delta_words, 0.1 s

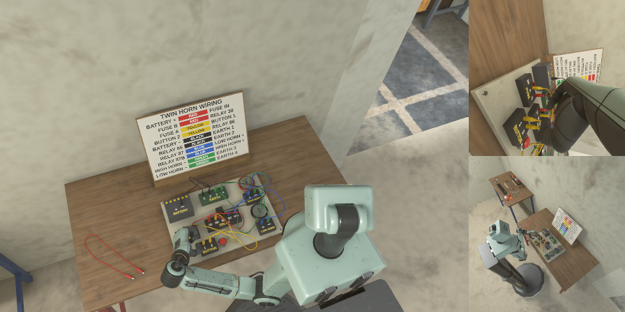R -105 1465 573, 60 70 38, -49 -5 87, 9, tips 22 36 129, 23 77 130, 8 52 89, -14 49 79. Base. Camera 1574, 2 83 56, 100 -3 0

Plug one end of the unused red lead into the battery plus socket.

R left 1 up 2 tipaway 0 close 1t499500500i499500501m500500500r500500500 B500500500
